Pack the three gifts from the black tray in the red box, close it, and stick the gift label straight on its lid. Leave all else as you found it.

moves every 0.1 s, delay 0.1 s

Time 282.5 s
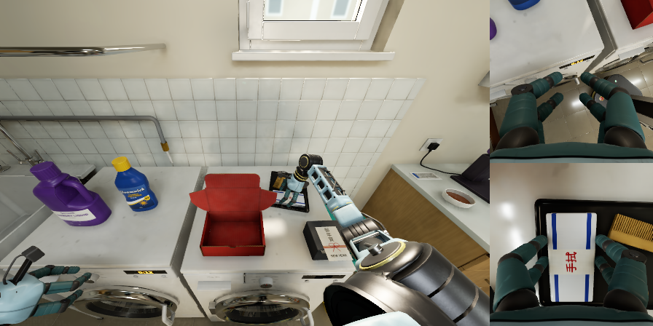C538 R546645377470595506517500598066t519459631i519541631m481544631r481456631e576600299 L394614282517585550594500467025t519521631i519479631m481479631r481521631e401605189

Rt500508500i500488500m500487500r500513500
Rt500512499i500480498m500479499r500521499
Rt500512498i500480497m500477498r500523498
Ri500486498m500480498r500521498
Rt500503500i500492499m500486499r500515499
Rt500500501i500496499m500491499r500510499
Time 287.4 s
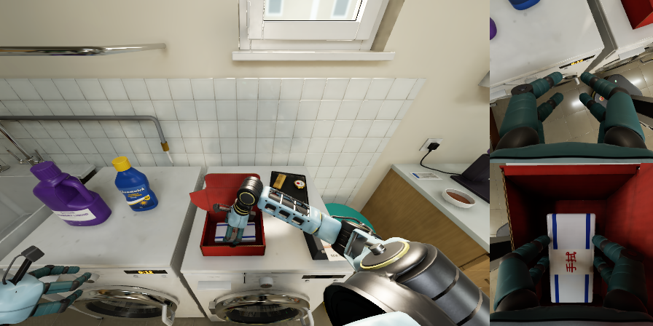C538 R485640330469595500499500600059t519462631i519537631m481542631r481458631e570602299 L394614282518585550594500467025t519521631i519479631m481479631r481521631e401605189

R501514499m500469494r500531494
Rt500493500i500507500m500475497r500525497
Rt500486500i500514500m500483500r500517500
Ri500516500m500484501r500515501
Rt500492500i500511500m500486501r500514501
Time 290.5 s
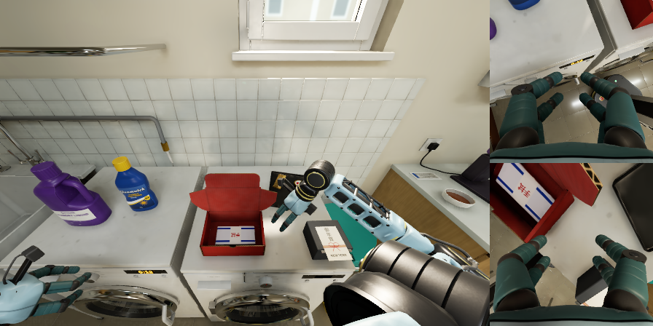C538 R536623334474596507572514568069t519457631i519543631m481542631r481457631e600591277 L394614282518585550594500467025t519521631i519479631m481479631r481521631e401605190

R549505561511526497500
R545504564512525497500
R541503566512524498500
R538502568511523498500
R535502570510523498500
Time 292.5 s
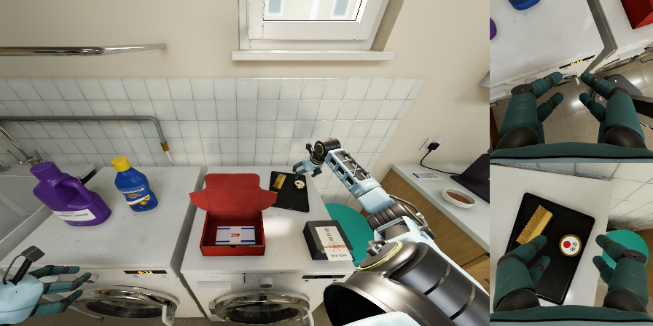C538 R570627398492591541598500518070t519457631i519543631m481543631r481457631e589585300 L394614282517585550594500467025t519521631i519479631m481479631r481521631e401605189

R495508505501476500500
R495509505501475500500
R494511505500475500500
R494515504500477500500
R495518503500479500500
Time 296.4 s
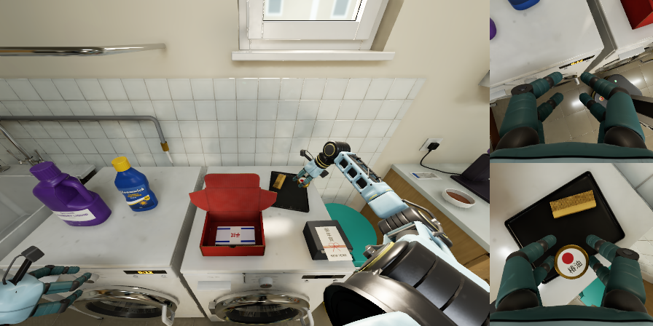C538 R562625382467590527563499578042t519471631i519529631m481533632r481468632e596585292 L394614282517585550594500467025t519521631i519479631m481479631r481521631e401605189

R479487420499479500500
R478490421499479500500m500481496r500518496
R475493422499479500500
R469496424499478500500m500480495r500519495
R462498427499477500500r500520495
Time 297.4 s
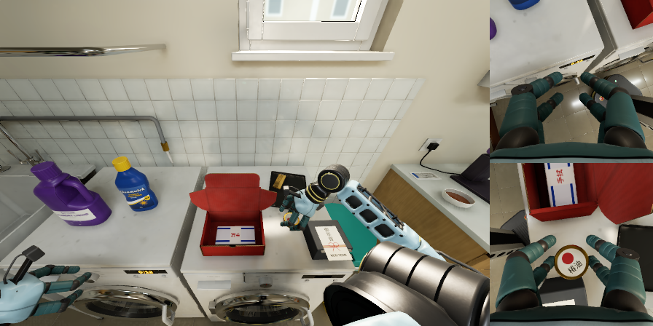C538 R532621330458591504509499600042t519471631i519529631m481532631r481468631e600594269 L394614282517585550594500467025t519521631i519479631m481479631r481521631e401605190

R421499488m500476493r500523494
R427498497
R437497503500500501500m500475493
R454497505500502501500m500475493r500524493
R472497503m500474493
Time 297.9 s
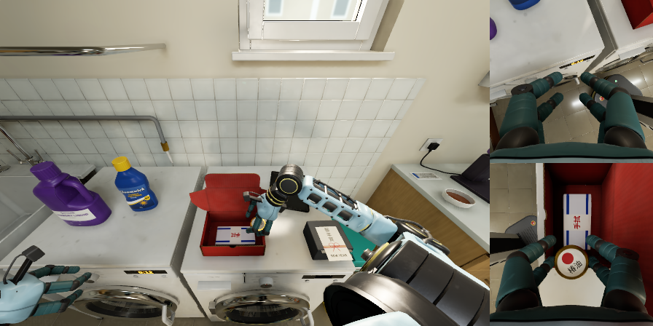C538 R503621326459591499498500600042t519471631i519529631m481532631r481468631e593591291 L394614282517585550594500467025t519521631i519479631m481479631r481521631e401605189

Rr500525493
Rm500473492
Rr500526493
Rm500472492
Rr500527492
hold
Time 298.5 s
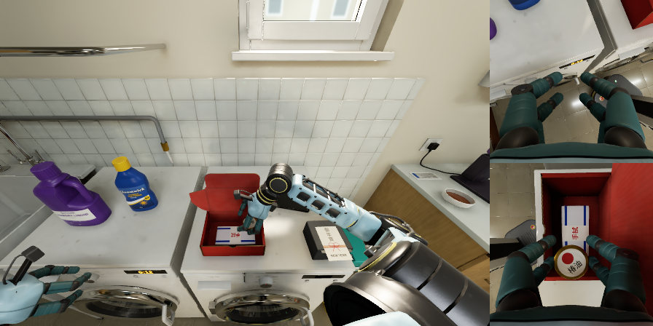C538 R498621327458591500500500600042t519471631i519529631m481532631r481468631e587593295 L394614282517585550594500467025t519521631i519479631m481479631r481521631e401605189

R501500499m500471491r500528492
R501500500
Rm500470490r500529491
R501500500
Rm500469490r500530491
hold
Rm500468490r500531491
R501501499r500531490
R501511502m500468489
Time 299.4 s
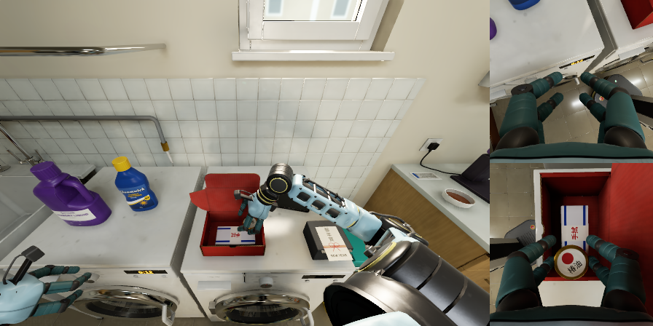C538 R498621328458591500500500600042t519471631i519529631m481532631r481468631e587593295 L394614282517585550594500467025t519521631i519479631m481479631r481521631e401605189

R501522504501500500500m500467489r500532490
R501532506
R502535505r500533489
R502535504m500466488
R501532501r500534489
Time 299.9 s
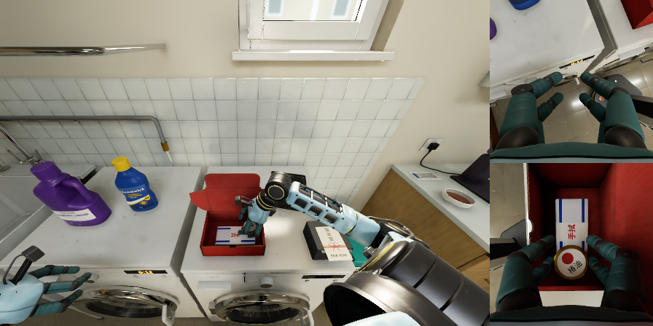C538 R499631330458591500500500600042t519471631i519529631m481532631r481468631e588595293 L394614282517585550594500467025t519521631i519479631m481479631r481521631e401605189

R501526500m500465488
R501520499
R501512499m500464487r500535488
Rt500493500i500507500m500470490r500529491
Rt500485500i500516500m500479494r500520495
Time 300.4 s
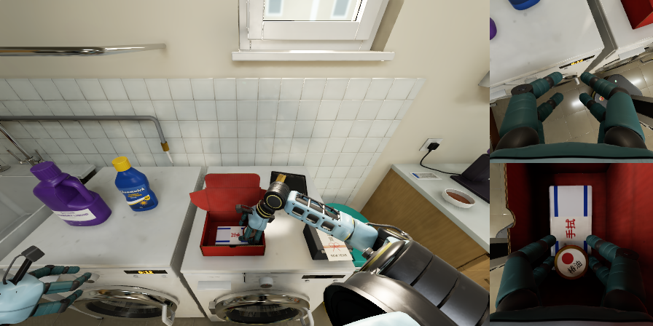C538 R499641330458591500500500600042t519471631i519529631m481532631r481468631e587597290 L394614282517585550594500467025t519521631i519479631m481479631r481521631e401605189

Rm500481495r500518496
Rm500484496r500515497
Rm500486497r500513497
Rm500488497r500511498
Rt500499500m500490498r500509498
Rm500492498r500507498
Rm500495499r500505499
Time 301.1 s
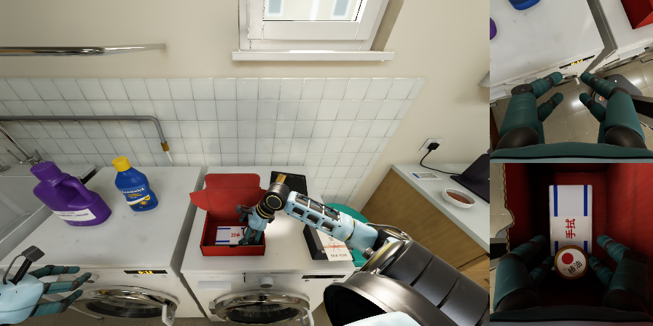C538 R499641330458591500500499600073t519456631i519544631m481532631r481467631e587597290 L394614282517585550594500467025t519521631i519479631m481479631r481521631e401605189

Rm500497499r500503499
Rm500499500r500501500
Rm500501500r500499500
Rm500503500r500497500
Rm500505500r500495500
Rm500507500r500494500
Rm500508500r500492500
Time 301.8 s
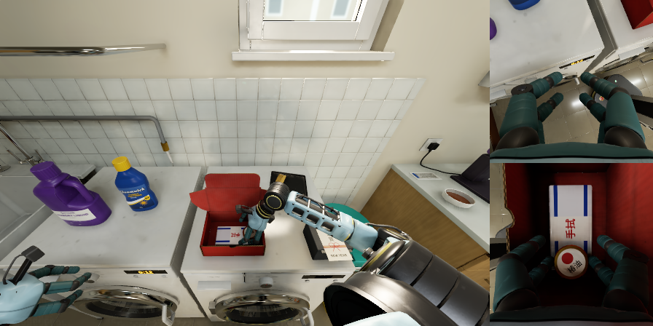C538 R499641330458591500500499600073t519456631i519544631m481535631r481464631e587597290 L394614282517585550594500467025t519521631i519479631m481479631r481521631e401605189

Rm500507500
hold
hold
hold
R500487499r500499500
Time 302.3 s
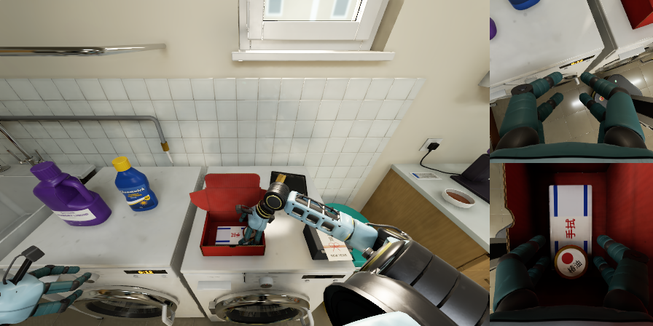C538 R499641330458591500500499600073t519456631i519544631m481544631r481456631e587597290 L394614282517585550594500467025t519521631i519479631m481479631r481521631e401605189

R501474499t500505500i500494500m500494500r500506500
R502462499499501500500
R505458497498503499500t500505500
R515461493494510497500t500505500i500494500m500495500r500505500
R525467489490518496500t500501500i500499500m500499500r500501500
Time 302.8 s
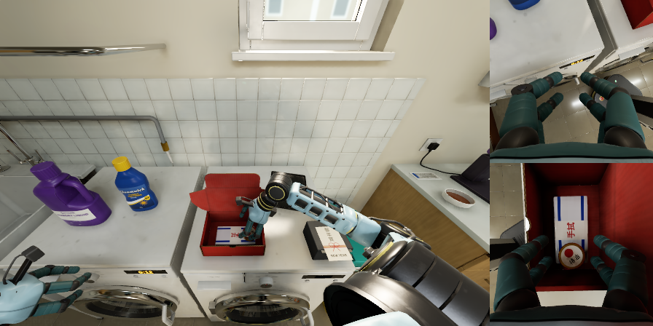C538 R500629330458591500502501600063t519460631i519539631m481539631r481461631e588595293 L394614282518585550594500467025t519521631i519479631m481479631r481521631e401605189

R535478486487524495500t500504500i500493500m500493500r500507500
R540488486486528494500i500498500m500498500r500502500
R545497489486530493500t500506499i500492499m500492499r500508499
R547502494487531493500t500501500i500500501m500501500r500499500e517500469
R551503500490532494500i500501500m500501500
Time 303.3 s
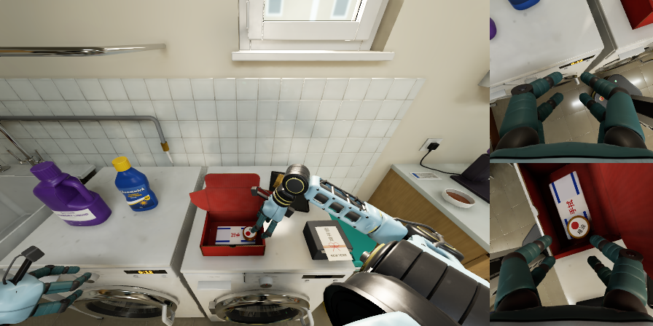C538 R514622325464593498536516592051t519466631i519533631m481533631r481467631e595590288 L394614282518585550594500467025t519521631i519479631m481479631r481521631e401605189

R554502507493532494500
R556500517498533494500
R555499527502533494500
R552497537506533494500
R547497544508533494500
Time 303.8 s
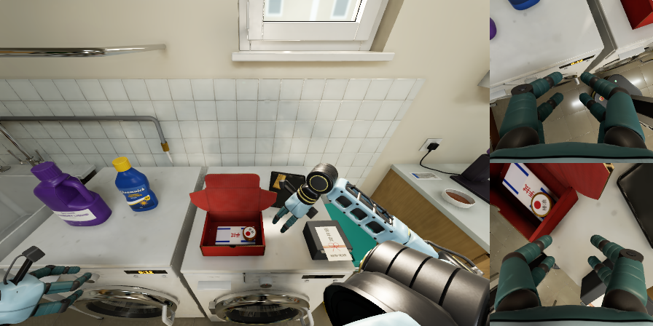C538 R535622332471595507574517565054t519465631i519535631m481535631r481465631e600593274 L394615282518585550594500467025t519521631i519479631m481479631r481521631e401605189

R539497550510533494500
R531497554512532494500
R523498557513532495500
R516499560513532495500e496492530
R509501563512533496500
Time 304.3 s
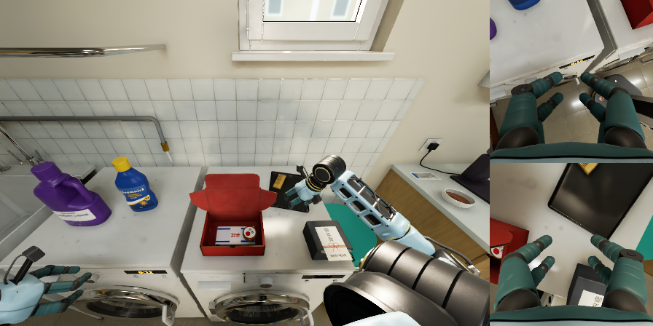C538 R549621353486594530596505528054t519465631i519535631m481535631r481465631e599593276 L394614282517585550594500467025t519521631i519479631m481479631r481521631e401605189

R504502566511533496500
R498503570510533497500
R494504573510533497500
R489505575508531498500
R484505574507529498500
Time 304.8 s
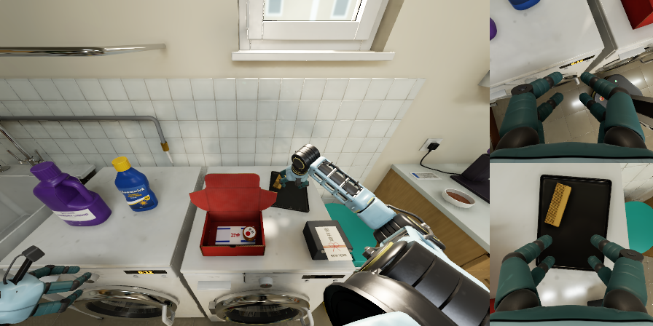C538 R550623381508590543598500483054t519465631i519535631m481535631r481465631e592589294 L394614282517585550594500467025t519521631i519479631m481479631r481521631e401605189

R482504565505524499500
R482503553504519499500
R487501533
hold
hold
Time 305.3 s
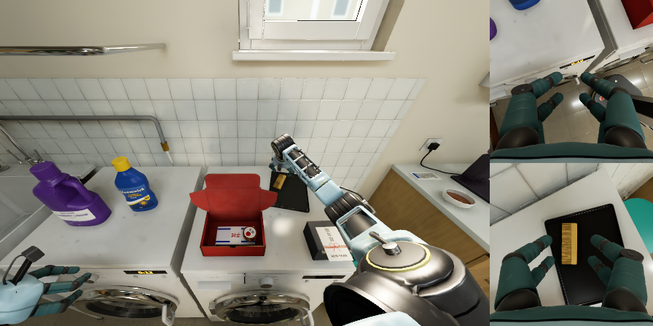C538 R545625403521588542589500455054t519465631i519535631m481535631r481465631e568589312 L394614281517585550594500467025t519521631i519479631m481479631r481521631e401605189

hold
R500500500501500500500
hold
hold
R503510504
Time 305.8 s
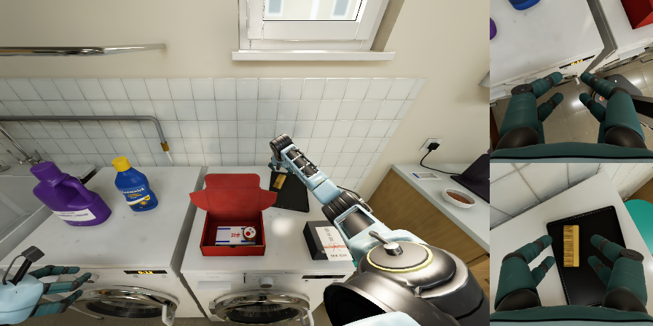C538 R544625404522587543589500455054t519465631i519535631m481535631r481465631e566589313 L394614281517585550594500467025t519521631i519479631m481479631r481521631e401605189

R505521509
R507532513500501500500
R507535514
R506533511
R504528507
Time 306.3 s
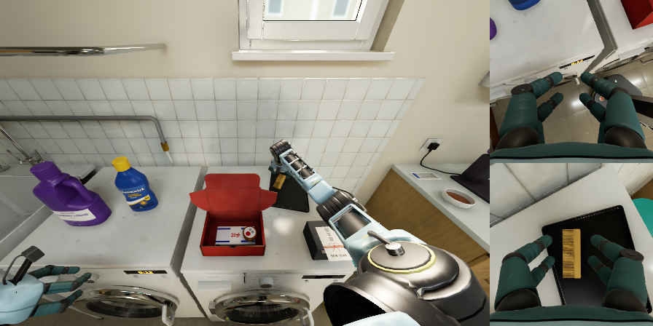C538 R546635409522588543589500454054t519465631i519535631m481535631r481465631e563590314 L394614281517585550594500467025t519521631i519479631m481479631r481521631e401605189

R503525503
R501521501
R500516500
R500510499
R501505499
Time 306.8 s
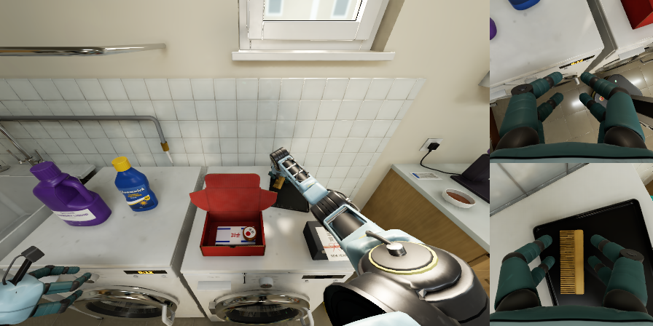C538 R547644411522588543589500454054t519465631i519535631m481535631r481465631e559591314 L394614281517585550594500467025t519521631i519479631m481479631r481521631e401605189

hold
hold
hold
Rt500506500i500494500m500494501r500506500
Rt500512500i500488500m500488500r500512500
Rt500512500i500488500
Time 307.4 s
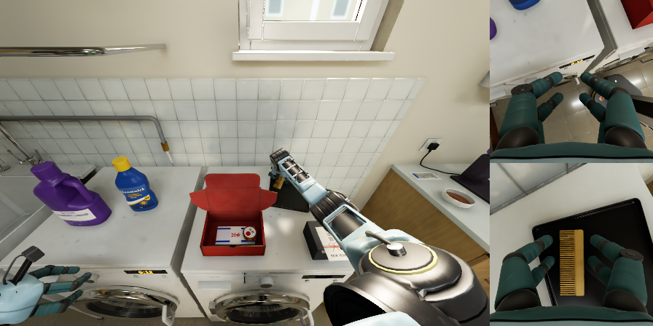C538 R547645411522587543589500454050t519468631i519533631m481534631r481466631e558591314 L394614282518585550594500467025t519521631i519479631m481479631r481521631e401605189

Rt500512500i500488500m500488500r500512500
Rt500505500i500489500m500488500r500512500
Rt500505500i500495500m500501500r500499500
Rt500504500i500495500m500500499r500499499
Rt500503499i500498499m500494498r500506498
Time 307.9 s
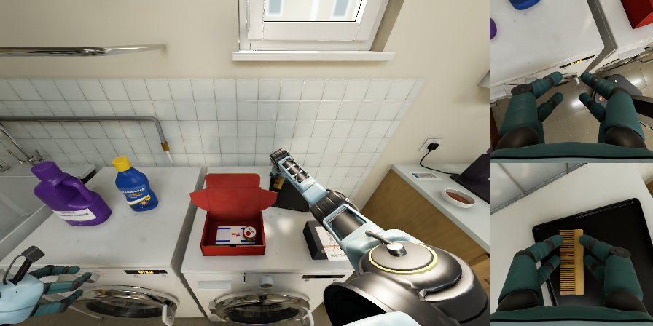C538 R547644411522587543589500454021t519481631i519519631m481527632r481474632e558591315 L394614282518585550594500467025t519521631i519479631m481479631r481521631e401605190

Rt500506498i500491497m500486497r500514497
Rt500510495i500484493m500478494r500522493
Rt500512495i500481492m500474492r500526491
Ri500486493r500525491
Rt500504499i500493497
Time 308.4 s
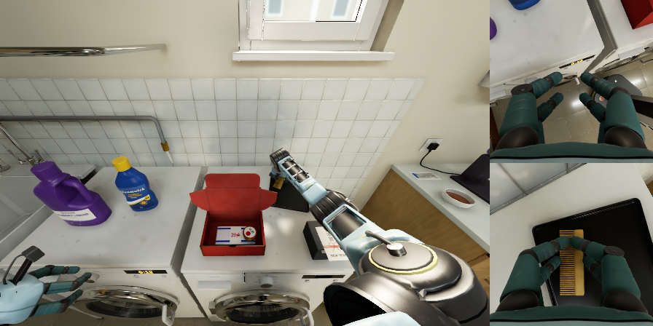C538 R547645411522587543589500454000t519492627i519504626m481526631r481476631e558591314 L394614282518585550594500467025t519521631i519479631m481479631r481521631e401605189

Rt500498501i500503501m500484496r500516496
Rt500492503i500512504m500494499r500506499
hold
Rt500496501i500506502m500490498r500510498
Rt500505498i500492497m500481495r500519494
Rt500511495i500484493m500475491r500525491
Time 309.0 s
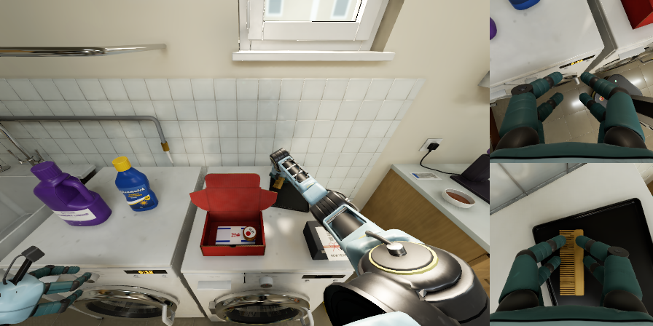C538 R547645411522587543589500454012t519485630i519513629m481526631r481475631e559591314 L394614282518585550594500467025t519521631i519479631m481479631r481521631e401605189

Rr500525491
Rt500505498i500492496
Rt500501500i500498499m500479493r500521493
Rt500494503i500508504m500489498r500510498
Rt500491503i500512504m500494499r500506499
Rt500493503
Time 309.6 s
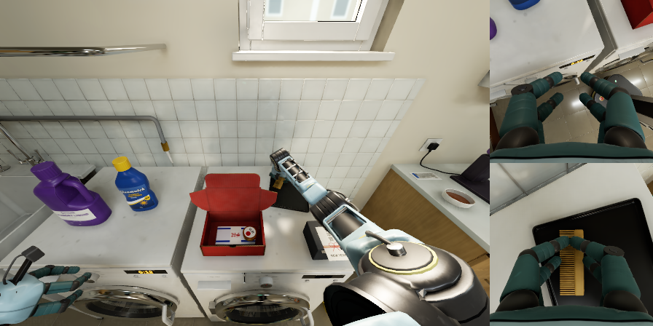C538 R547645411522587543589501454001t519489628i519507627m481526631r481476631e559591314 L394614282518585550594500467025t519521631i519479631m481479631r481521631e401605189

Rt500501499i500499499m500486496r500515496
Rt500510496i500487495m500477493r500523492
Rt500511495i500484493m500475491r500525491
Ri500488495
Rt500503499i500494497
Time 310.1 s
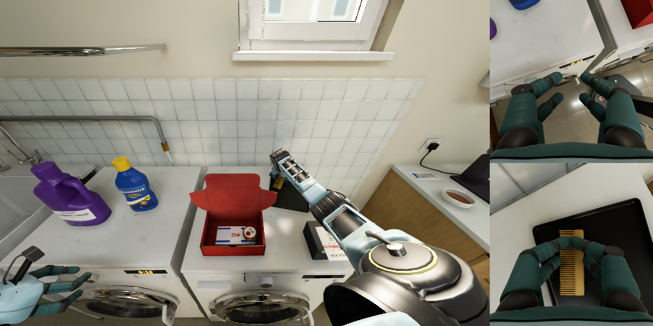C538 R547644411522587543589500454000t519492627i519504625m481526631r481476631e559591314 L394614282518585550594500467025t519521631i519479631m481479631r481521631e401605189

Rt500498502i500503502m500484496r500515496
Rt500491503i500512504m500494499r500506499
Rt500492503i500512504
Rt500497501i500505502m500490498r500510498
Rt500506498i500492497m500481495r500519494
Rt500511496i500484493m500475492r500525491
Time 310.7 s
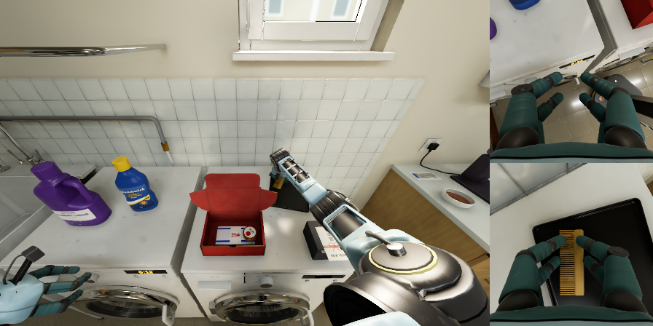C538 R547645411522587543589500454012t519485630i519513629m481526631r481475631e559591314 L394614282518585550594500467025t519521631i519479631m481479631r481521631e401605189

Rt500509496
Ri500492496
Rt500501499i500498499m500479493r500520493
Rt500494502i500508503m500489498r500510498
Rt500491503i500512504m500494499r500506499
Rt500493503r500506499
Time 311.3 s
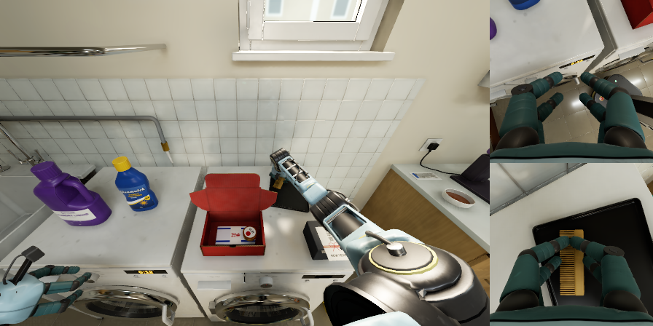C538 R547644411522587543589501454001t519489628i519507627m481526631r481476631e559591314 L394614282518585550594500467025t519521631i519479631m481479631r481521631e401605189

Rt500501500i500499500m500486496r500514496
Rt500510497i500487495m500477493r500523493
Rt500511495i500484493m500475491r500525491
hold
Rt500503498i500494497
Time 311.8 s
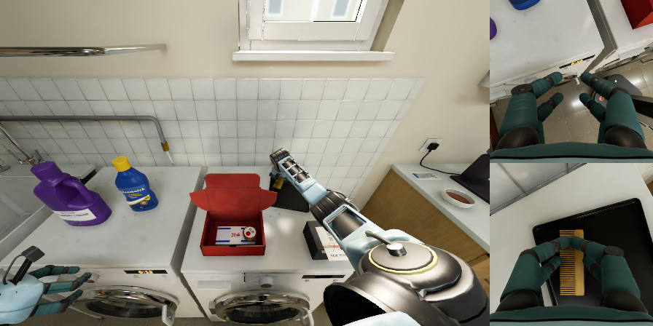C538 R547644411522587543589501454000t519492627i519504626m481526631r481476631e559591314 L394614282518585550594500467025t519521631i519479631m481479631r481521631e401605189

Rt500497502i500503502m500484496r500515496
Rt500491503i500512504m500494499r500505499
Rt500492503i500512504
Rt500497501i500505502m500490498r500510498
Rt500506498i500492497m500481495r500519495
Rt500511495i500484493m500475491r500525491
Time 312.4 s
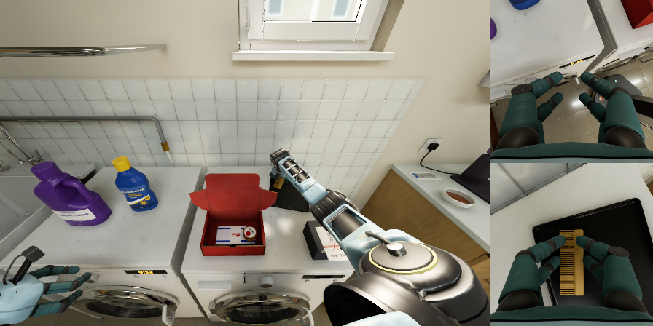C538 R547644411522587543589500454012t519485630i519513629m481526631r481475631e559591314 L394614282518585550594500467025t519521631i519479631m481479631r481521631e401605189

hold
Rt500505498i500492496
Rt500501500i500498499m500479493r500520493
Rt500494503i500508503m500489498r500510498
Rt500491503i500512504m500494499r500505499
Rt500493503
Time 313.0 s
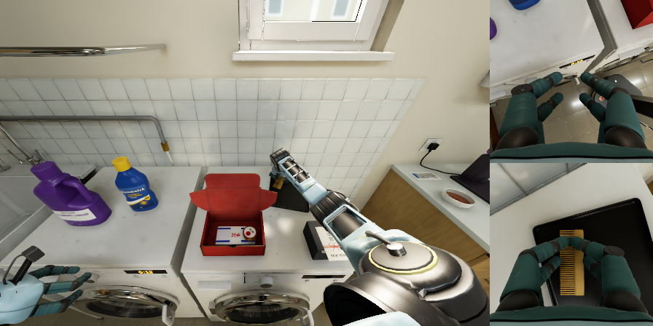C538 R547644411522587543589501454001t519489628i519507626m481526631r481476631e559591314 L394614282518585550594500467025t519521631i519479631m481479631r481521631e401605189

Rt500501499i500499500m500486496r500514496
Rt500510497i500487495m500477493r500523493
Rt500511495i500484493m500475491r500525491
Rt500508497
Rt500503498i500494497
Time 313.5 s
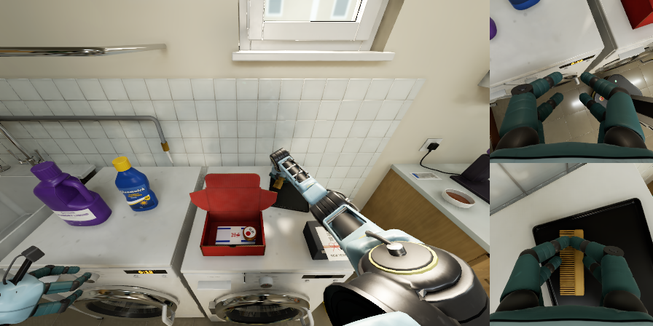C538 R547644411522587543589501454000t519492627i519504625m481526631r481476631e559591314 L394614282518585550594500467025t519521631i519479631m481479631r481521631e401605189

R501496499t500497501i500504502m500485496r500514496
R501484499t500491503i500512504m500494499r500505499
R501470493499496500500i500512504
R502459484498491500500t500497502i500505502m500493499r500506499e530497493
R504456471497483501500t500506498i500492497m500484495r500515495
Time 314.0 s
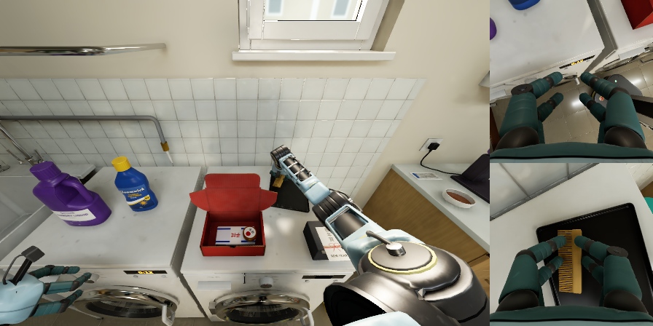C538 R547639410521588543590500456013t519484630i519513629m481523630r481479630e560590314 L394614281518585550594500467025t519521631i519479631m481479631r481521631e401605189

R505460458495476502500t500512495i500484493m500478492r500522492
R506468449494470502500
R505476444493467502500t500505498i500492496
R504481441493466502500t500501500i500498499m500484494r500519493
R503484439493466502500t500494503i500508504m500495499r500509498
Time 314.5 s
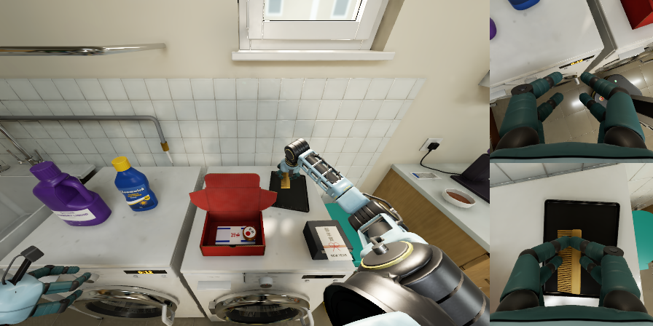C538 R549625393504590542599501489000t519492627i519504625m481520630r481478631e581589305 L394614281518585550594500467025t519521631i519479631m481479631r481521631e401605189

R501487435494466502500t500491503i500512504m500499500r500504499
R499489432495466503500t500493503i500510504
R496491428496466503500t500501499i500499499m500491497r500512496
R494493426497466502500t500509496i500487494m500482493r500521492
R489495425498466502500t500511495i500484493m500480492r500523491
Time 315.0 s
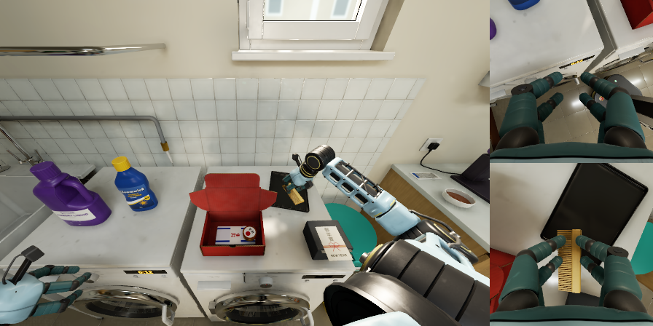C538 R548621366483593534593505536010t519486629i519512629m481521630r481478631e598586288 L394614282518585550594500467025t519521631i519479631m481479631r481521631e401605189

R482497426500466502500i500488495
R472499430501466503500t500503499i500494498m500481493
R462501435501466504500t500498502i500503502m500490498r500514496
R452502443501466504500t500491504i500512505m500500501r500504499
R442502451502466504500t500492503i500512504
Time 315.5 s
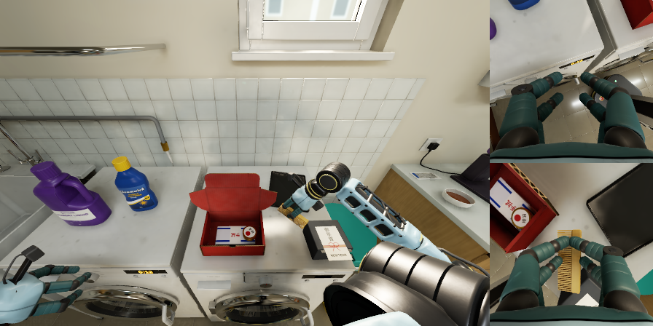C538 R537620339466591523567506574000t519490628i519505626m481521630r481478631e601592269 L394614282518585550594500467025t519521631i519479631m481479631r481521631e401605190

R434502461502468504500t500497501i500506502m500495499r500508498e499493526
R428502470503469504500t500506497i500492496m500485495r500516494
R425502479503472504500t500512495i500484493m500479492r500522491
R424501488503474504500m500479492e470499563
R424500495503477503500t500505498i500492496e452514558
